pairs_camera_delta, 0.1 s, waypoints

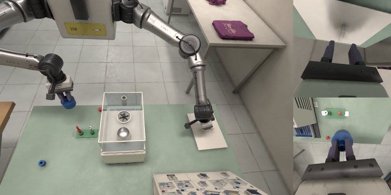R -385 -2 729, -3 73 68, -96 17 -22, 19. L 345 154 889, 40 48 78, -12 -82 57, 42. Base. Camera 877, 8 -58 -81

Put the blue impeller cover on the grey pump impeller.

R: position x=+75 y=-21 z=-64 rotation rx=+1.0 ry=-6.3 rz=-8.8 grip=-19 | L: position x=+0 y=+0 z=+0 | base forward=+0 left=+0 turn_left=+0.0
